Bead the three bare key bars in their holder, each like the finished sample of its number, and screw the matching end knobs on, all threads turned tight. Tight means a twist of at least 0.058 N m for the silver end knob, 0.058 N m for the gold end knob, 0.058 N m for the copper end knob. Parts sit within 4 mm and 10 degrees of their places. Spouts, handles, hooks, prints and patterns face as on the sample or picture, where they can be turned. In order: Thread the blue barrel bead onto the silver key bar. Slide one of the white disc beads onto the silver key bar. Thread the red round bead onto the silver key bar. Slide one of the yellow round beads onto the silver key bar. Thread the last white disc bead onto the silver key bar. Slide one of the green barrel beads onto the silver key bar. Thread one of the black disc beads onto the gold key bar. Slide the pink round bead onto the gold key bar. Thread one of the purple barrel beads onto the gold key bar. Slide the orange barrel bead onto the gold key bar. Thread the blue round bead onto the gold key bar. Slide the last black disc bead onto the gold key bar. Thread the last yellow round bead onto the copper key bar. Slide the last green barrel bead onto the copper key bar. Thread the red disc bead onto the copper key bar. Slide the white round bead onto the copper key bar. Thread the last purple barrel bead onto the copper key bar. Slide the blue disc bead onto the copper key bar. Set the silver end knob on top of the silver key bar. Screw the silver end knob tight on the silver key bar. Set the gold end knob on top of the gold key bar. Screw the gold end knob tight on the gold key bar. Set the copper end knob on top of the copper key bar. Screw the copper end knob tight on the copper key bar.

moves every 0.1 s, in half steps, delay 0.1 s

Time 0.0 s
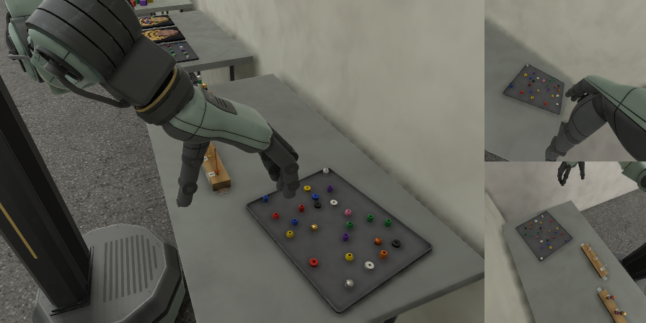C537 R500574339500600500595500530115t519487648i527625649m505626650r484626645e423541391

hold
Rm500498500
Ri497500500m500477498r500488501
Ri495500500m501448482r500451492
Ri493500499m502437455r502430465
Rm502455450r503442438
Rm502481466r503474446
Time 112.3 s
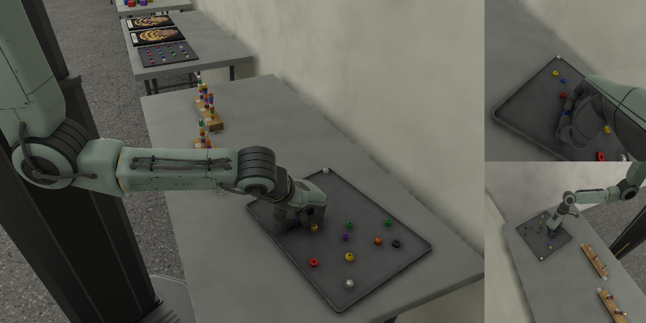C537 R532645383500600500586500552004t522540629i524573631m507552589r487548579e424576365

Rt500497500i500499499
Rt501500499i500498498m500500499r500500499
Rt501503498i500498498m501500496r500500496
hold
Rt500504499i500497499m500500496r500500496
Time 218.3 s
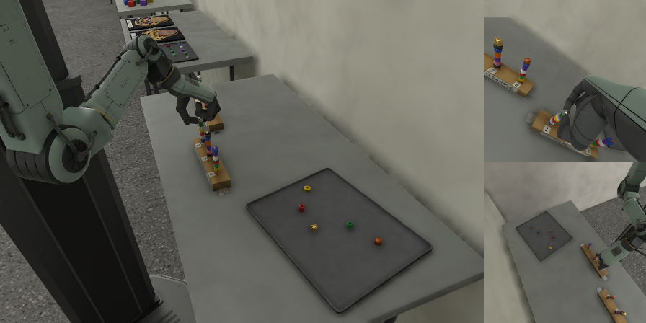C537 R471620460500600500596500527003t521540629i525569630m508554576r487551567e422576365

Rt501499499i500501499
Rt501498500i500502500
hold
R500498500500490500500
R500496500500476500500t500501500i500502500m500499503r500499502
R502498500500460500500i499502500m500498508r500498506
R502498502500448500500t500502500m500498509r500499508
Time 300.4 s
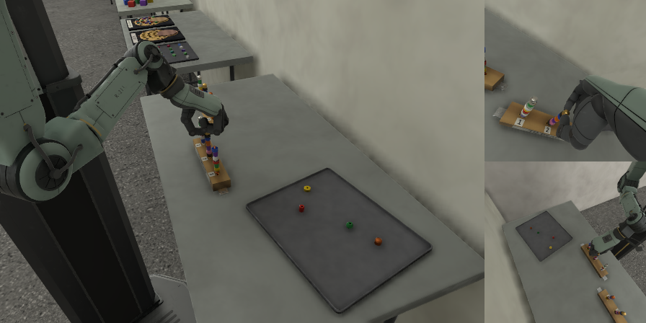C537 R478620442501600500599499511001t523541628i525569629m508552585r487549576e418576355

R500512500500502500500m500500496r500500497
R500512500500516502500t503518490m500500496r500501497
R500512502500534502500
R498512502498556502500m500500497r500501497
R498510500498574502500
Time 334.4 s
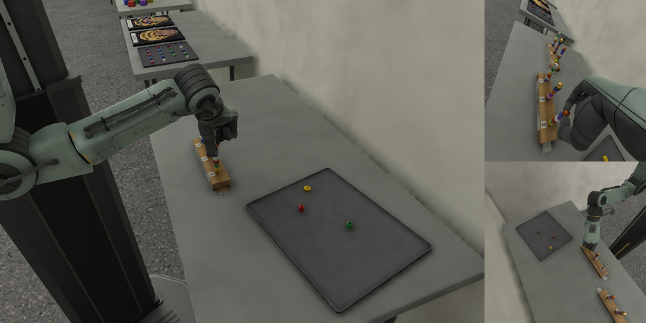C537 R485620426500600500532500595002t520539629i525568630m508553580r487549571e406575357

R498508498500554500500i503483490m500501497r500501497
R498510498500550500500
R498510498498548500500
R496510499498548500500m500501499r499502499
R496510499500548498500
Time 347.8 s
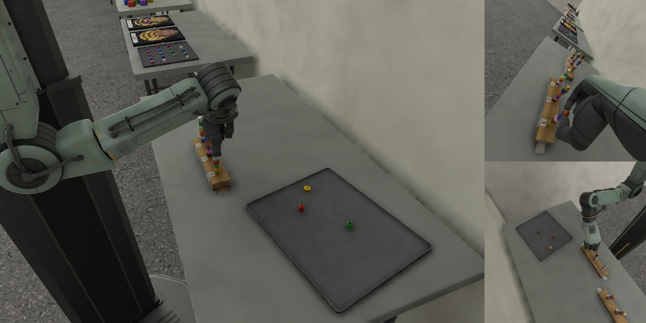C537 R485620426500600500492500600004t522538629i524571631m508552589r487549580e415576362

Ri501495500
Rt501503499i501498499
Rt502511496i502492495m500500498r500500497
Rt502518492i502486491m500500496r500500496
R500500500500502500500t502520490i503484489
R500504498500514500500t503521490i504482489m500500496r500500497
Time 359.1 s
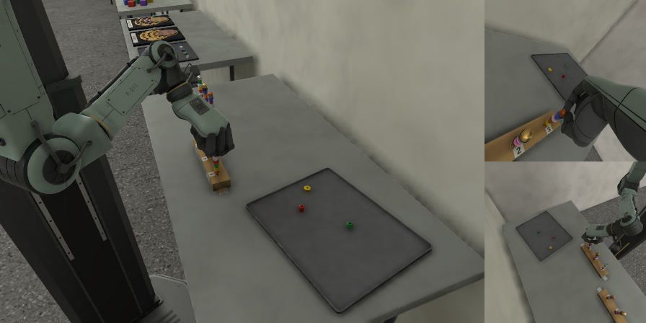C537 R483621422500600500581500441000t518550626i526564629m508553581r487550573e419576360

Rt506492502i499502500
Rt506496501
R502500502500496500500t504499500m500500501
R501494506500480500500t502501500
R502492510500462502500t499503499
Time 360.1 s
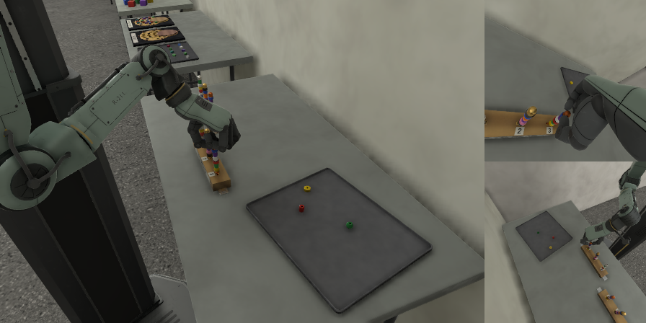C537 R484620425499600499600500494007t523538629i524575631m508553589r487548579e413575349

R502500500502442500500
R502500500502448500500
R500500500502450500500t499501499
R502500500502450500500t499502499
R502500500502452500500
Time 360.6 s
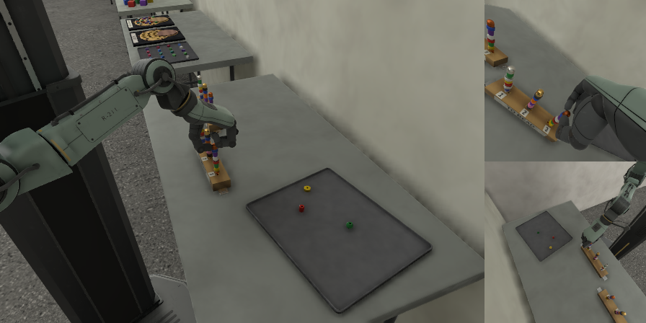C537 R484620425500600499589501546006t523538629i524575631m508553589r487548579e403572344

R502500500500452500500
R502500502500452500500
R502500502502452500500
R502500502502452500500
R502500502502446500500
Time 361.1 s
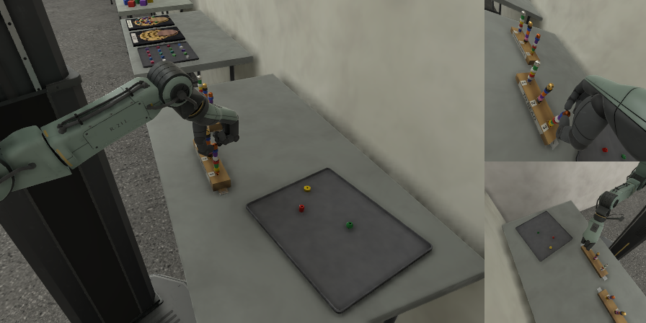C537 R484620426500600499559500581006t522539629i524575631m508553589r487548579e400573350

R502500502500440502500
R502500502500440502500
R502500502500456502500
R502498502500478502500
hold
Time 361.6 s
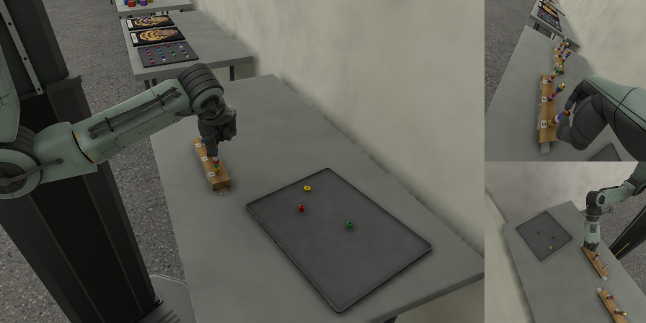C537 R484620426501600500514500599006t522538629i524575631m508553589r487548579e408575359

Rt500501499
Rt500500499i500496500
R502500500t500499500i500495500
Ri501495500
Ri501495500
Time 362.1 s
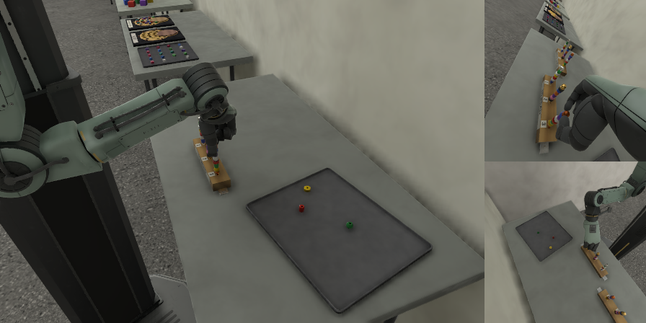C537 R485620426500600500511500599006t522537629i524572631m508553589r487548579e409575359

Ri501495500
Ri500497500
Rt501508497i501493496m500500499r500500499
Rt502516493i503487491m500500496r500500496
Rt503520490i504483488
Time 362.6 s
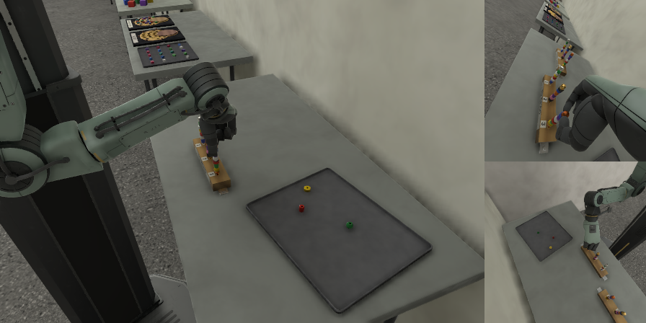C537 R485620426500600500511500599004t522537629i525568632m508553589r487548579e410575359

R498500500m500500496r500500496
R498504500500510500500t502519491i502481488m500500496r500500497
R500510500500526500500i504481488r500500497
R500512498500540500500m500500496r500501497
R500512498498550500500
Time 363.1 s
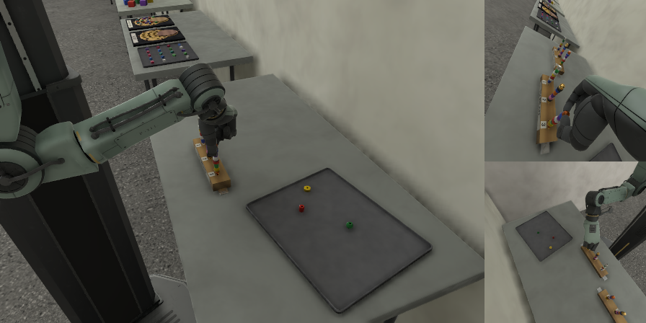C537 R485620426500600501520499598002t521540628i524568631m508553582r487549573e407575358

R500512498498554502500m500500496r500501497
R498512498498554502500
R498510498498552500500t506518493m500501497r500501497
R498510498498550500500
R498510500498550500500
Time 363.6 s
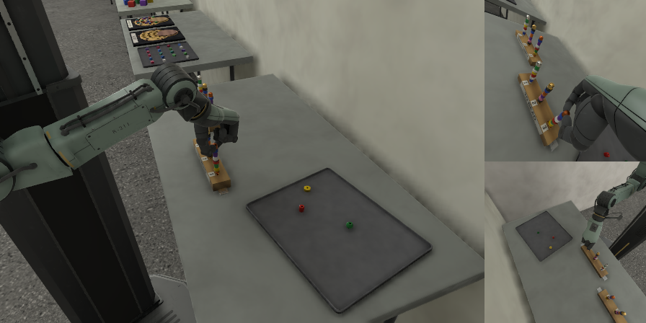C537 R485620426500600501563499578001t519540627i525568631m508553577r487550569e400573350

R498510500498548500500r500501499
R498510500498548500500
R498510502498550502500
R498510502498550502500
R496510501496550501500
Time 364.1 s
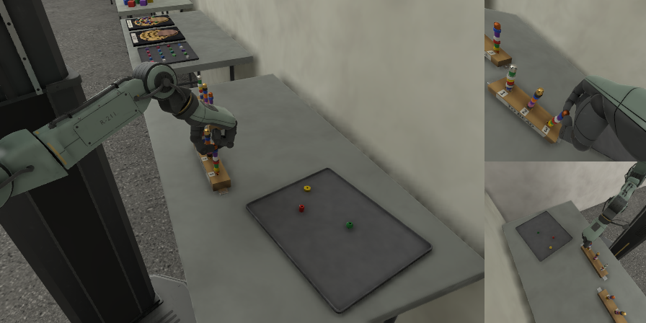C537 R485620425500600501591499542000t517541626i525567631m508554576r487551567e403572344

R495510503496554499500
R495508505498560500500t509516494
R495508507498564502500t506516494
R497508510498572502500
R497508510498578502500
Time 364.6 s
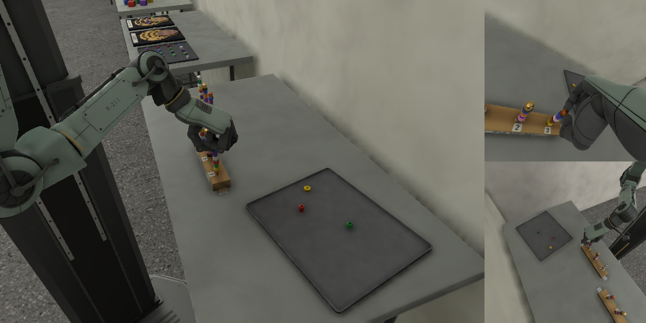C537 R484620423500600501600500490000t518544626i525567630m508554576r487551567e412574347

R498504512498566502500
R500498514496548501500
R500498514496526501500
R500498514498510502500
hold
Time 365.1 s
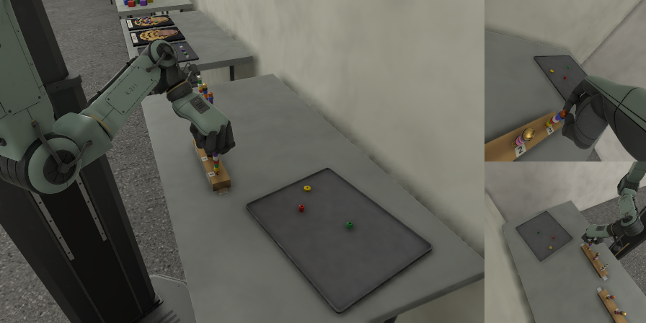C537 R484620423501600500582499442000t515548625i525565630m508554576r487551567e419576360

hold
Rt509513494i503482489
R499500504500500500500
hold
Rt508511495i503482490
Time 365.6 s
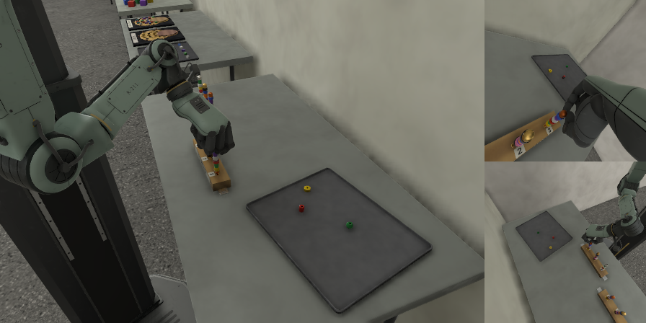C537 R484620422501600500581499441000t516551624i526563630m508554576r487551567e419576360

R498500510
Rt508512494
Rt508510495i503486491m500500501r500500501
Rt506501498i501498496m500500502r500498506
Rt506490502i499510500m500499507r500500508
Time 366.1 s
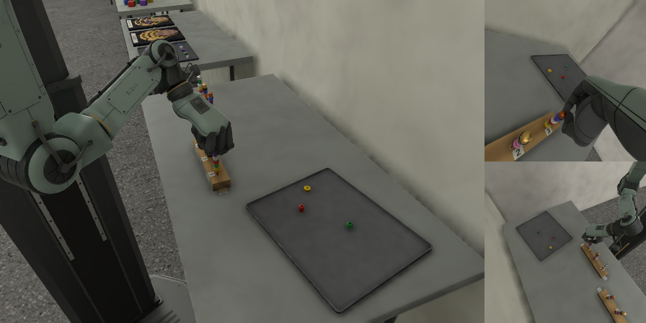C537 R484620422501600500581499441000t516551626i526561630m508554576r487552567e419576360

Rt505487503i498514501m500499512r500498510
Rt503486504i498513503r500498507
Rt506489502i499506501m500500506
Rt507493501
Rt502500500i500499500
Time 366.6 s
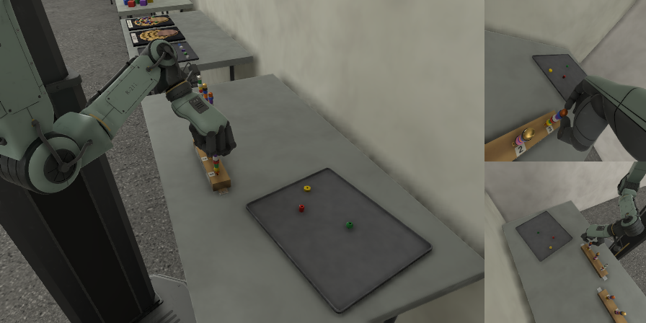C537 R483620423501600500581499441008t521537629i524575631m508552589r487548579e420576361

R500498502500490500500t499503500
R501494506500474502500t498504499
R501494506500458502500t499503500
R504498503500446500500
R502500500502438500500t500501500
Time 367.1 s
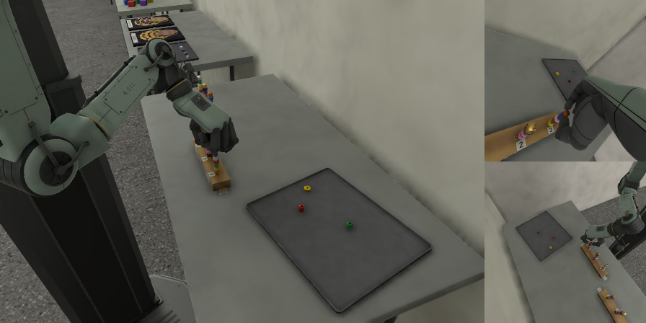C537 R484620425500600499590500457007t522538629i524575631m508552590r487548579e418576357

R502500498502436500500
R500500498502452498500
Rt500501499
hold
R502500502500500500500t500499500
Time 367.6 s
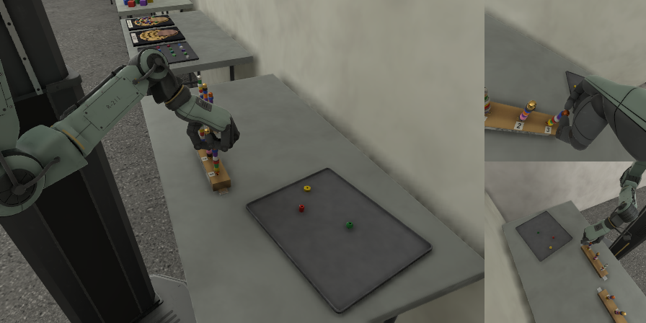C537 R484620425500600500600500500006t522538629i524575631m508552590r487548579e411574347

Ri500497500
Ri500496500
Ri500496500
Ri501496500
Ri501496500
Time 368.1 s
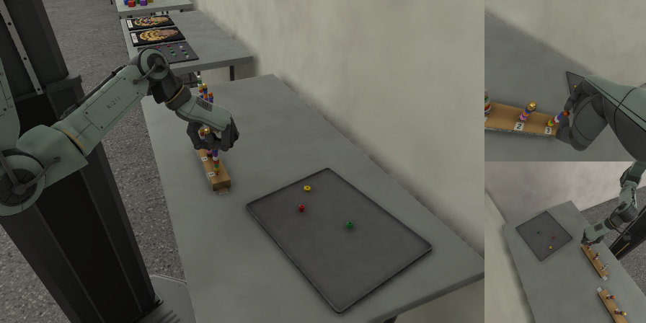C537 R484620425500600500600500500005t522537629i524571631m508552590r487548579e411574347

Ri501496500
Rt500501499i500500499
Rt501509496i501493495m500500498r500500498
Rt502516493i503487492m500500496r500500496
Rt502519491i503483490
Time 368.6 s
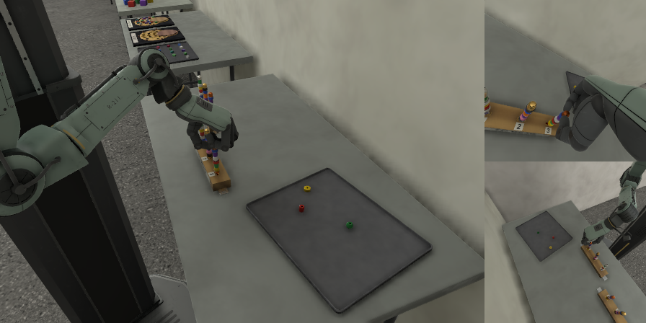C537 R484620425500600500600500500004t522538628i525569631m508552590r487548579e411574347

R500504500m500500496r500500496
R500510502t502518492i500483490m500500496r500500497
R500512500500510500500m500500496r500500497
R498512498500524502500m500500496r500501497
R498512498498546502500t504518492m500500496r500501497
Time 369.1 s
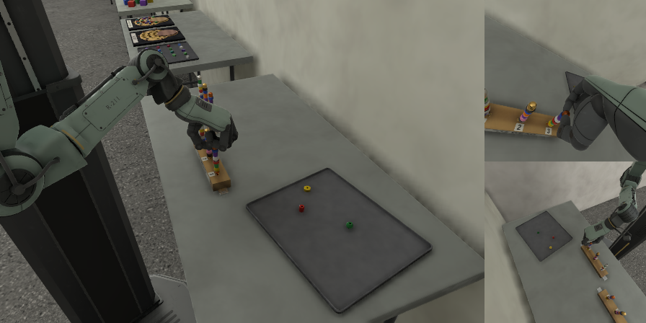C537 R484620425501600501600499498001t521540628i526568630m508553582r487548573e411574347

R496512497497568504500
R496510499497572504500m500500497r500501497
R496506497498558502500
R496504497498536502500t503510496i501490495r500500499
R496504497497516504500t502501500i500499500m500500501r500499502
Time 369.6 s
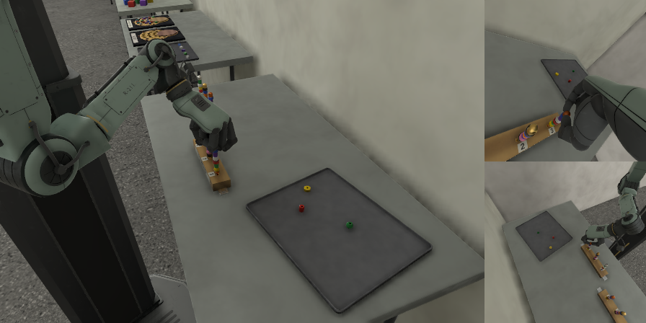C537 R484620425501600501585499448000t519541627i526568630m508553577r487550568e419576360

Rt502499500i500501500m500500502
Rt502499500
Rt502499499i500501500
Ri500502500
Rt501499500
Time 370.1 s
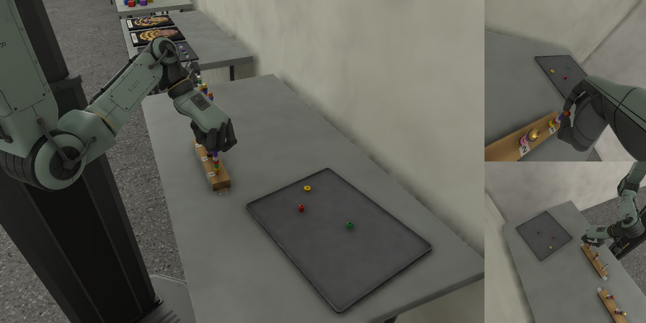C537 R484620425500600500581500442003t520538628i526569629m508553579r487549570e420576362

R499502496t500499500i499502501
R498498498500494500500i499501501
R500490500500480500500
R502488500500460500500t500501500i500501500m500500502r500500501
R504492499502440500500
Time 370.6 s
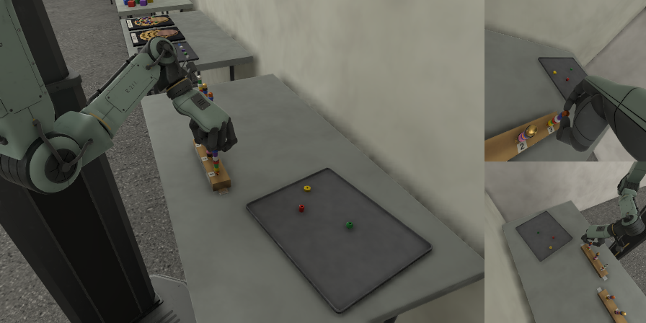C537 R484619425500600499587500451005t521537627i525571630m508553579r487549570e419576360

R502498498502428500500t501502501i500502500m500500504r500500504
R502500500502426498500i499502500m500500506r500499506
R502500500502436498500
R502500500500466498500
R500500500500490498500
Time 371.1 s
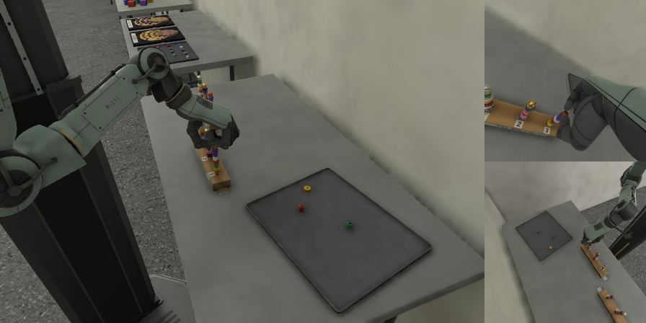C537 R484618425500600499600500509005t522539628i524573630m508552586r487548577e410574346

R500500502
R500500500502500500500t501500500i500498500m500500504r500500503
R500500500i500496500
hold
Ri500496500
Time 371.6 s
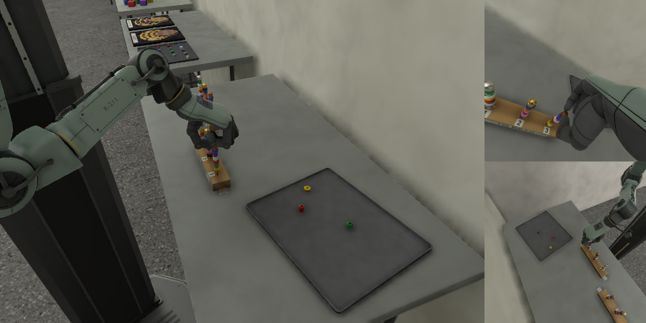C537 R484618425500600500599500511004t522539628i524571630m508552590r487548580e409574345

Ri500496500
Ri501495500
Rt501505498i501497498m500500499r500500499
Rt501513494i502491494m500500496r500500497
Rt502519491i503485490r500500496
Rm500500496r500500496
R500500500500504500500t502519491i503483490m500500496r500500496
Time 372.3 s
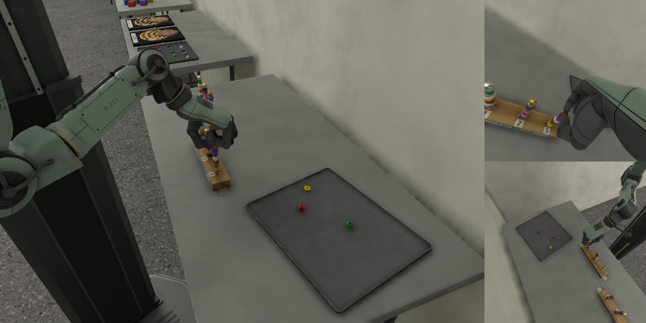C537 R484618425500600500599500511001t522541628i525568630m508552586r487548576e409574345

R500502500500518500500m500500496r500500497
R500504500500536500500i503482489m500500496r500501497
R498506500500558502500m500500496r500501497
R498506500498572502500
R498506500498578502500t505518490m500500497r500501497
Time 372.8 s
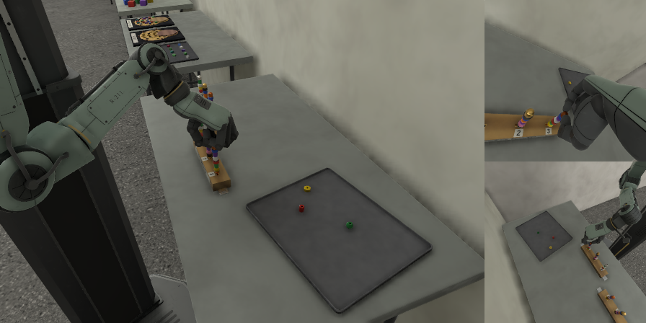C537 R484618425500600501597500478000t519541628i526568631m508553580r487549571e413575350

R496506497498570502500
R496504497498540502500t509519491m500501497r500501498
hold
Rr500502499
hold
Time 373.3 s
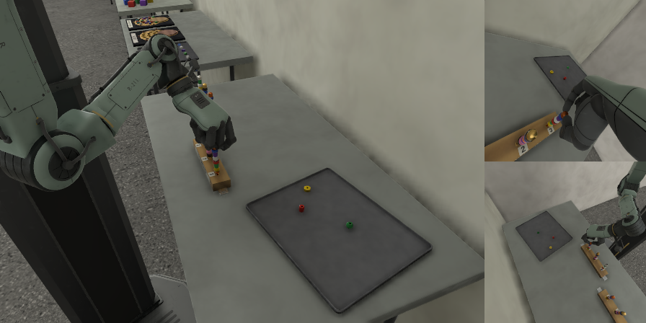C537 R484618425500600500582500442000t517542628i526568631m508554576r487550568e420576362

R500500500500500500500
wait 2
Rt510518490
Rt508514493i501486491
Rt503505498i500495497
Rt499500500i501500500
Rt500499500i501501500
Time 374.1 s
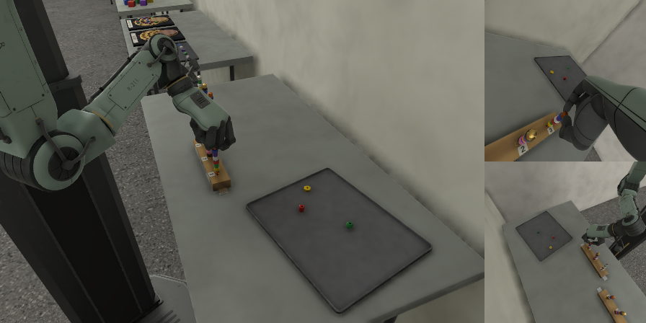C537 R484618425500600500582500442000t518541628i525568631m508554576r487552568e420576362

hold
Rt500498500i500501500
Rt500497500i500503500
Rt502493500i499509500m500499504r500498503
Rt503495500i498508499m500498508r500499506
Rt504498500i498504499m500499510r500499506
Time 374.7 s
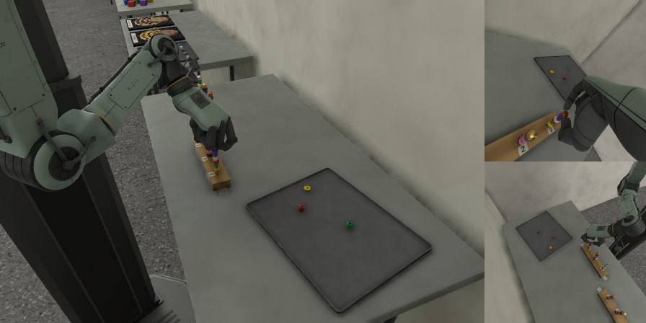C537 R484618425500600500582500442009t518536628i525575631m508553578r487551569e420576362

Rt503501500i499500500m500500508r500499507
Rm500501505r500499505
Rm500501503r500498505
hold
Rm500500501
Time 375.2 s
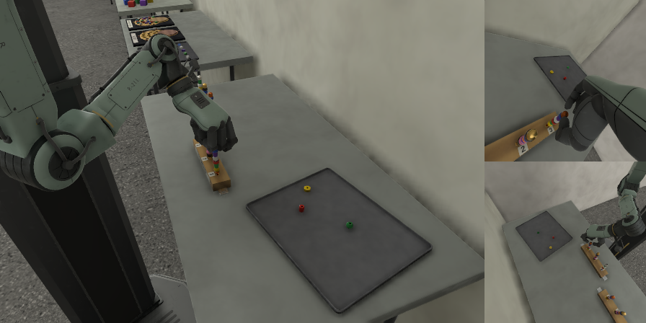C537 R484618425500600500582500442010t522536628i524577631m508553589r487549579e420576362

R500498500t500498501i499502500
R500488500t500496500i499504499
R498476498i499504500
R489466494500492500500
R479460489500480500500
R474466484500472500500
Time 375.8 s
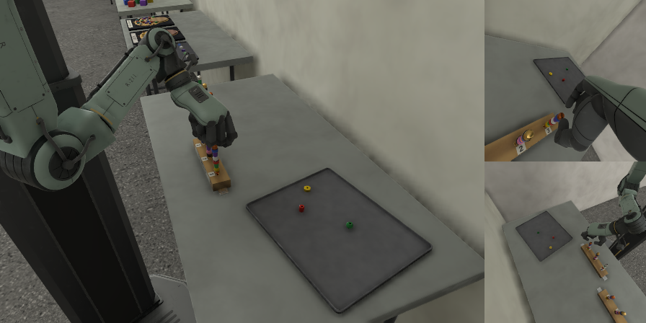C537 R483613424500600500583500444016t522532628i523581631m508553589r487548580e420576361

R470476481500470500500
R468486481500468500500
R470488483500468500500
R470490483500468502500
R468492483500468502500
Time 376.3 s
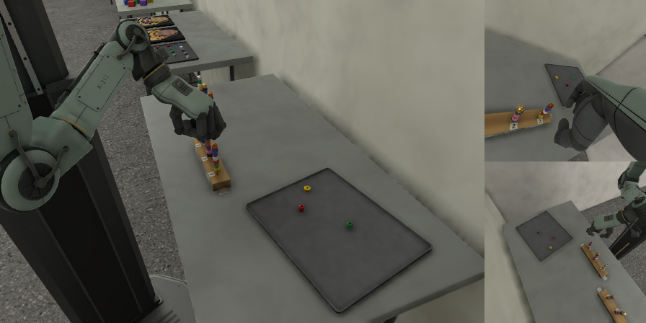C537 R475607419500600500595500470016t522532628i523581631m508553589r487548580e415575347

R470492483500472500500
R476494486500476500500
R487496492500486500500
hold
hold
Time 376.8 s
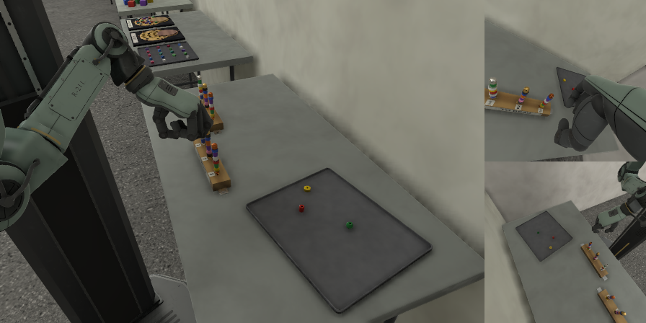C537 R468605416500600500600500493016t522532628i523581631m508553589r487548580e412571335

hold
hold
hold
hold
hold
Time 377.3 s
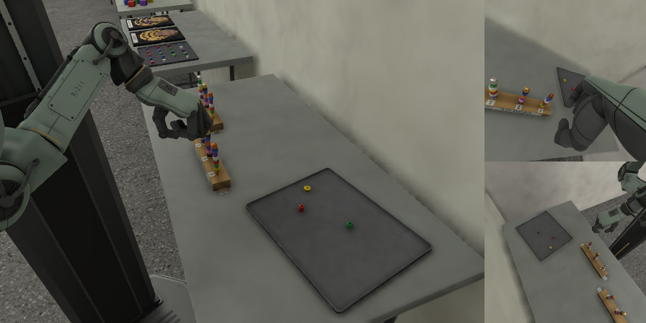C537 R468605416500600500600500493016t522532628i523581631m508553589r487548580e412571335

hold
hold
hold
hold
hold
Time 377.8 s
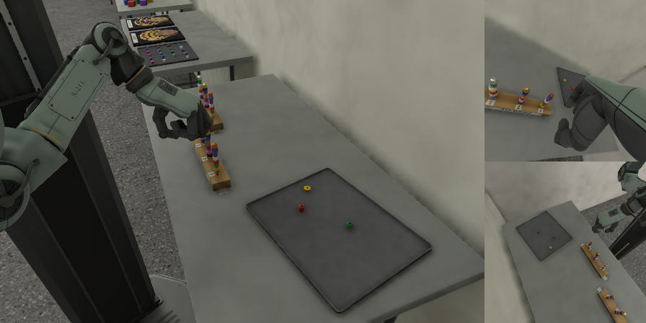C537 R468605416500600500600500493016t522532628i523581631m508553589r487548580e412571335

hold
hold
hold
hold
hold
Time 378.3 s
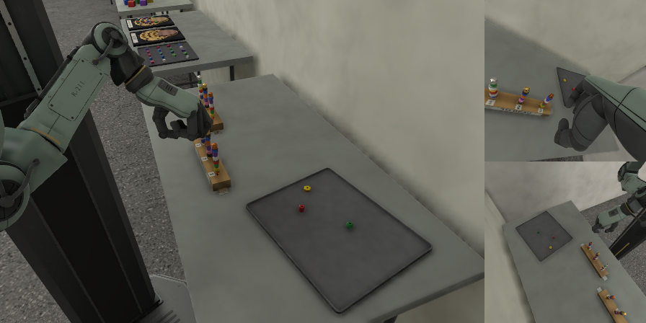C537 R468605416500600500600500493016t522532628i523581631m508553589r487548580e412571335

done
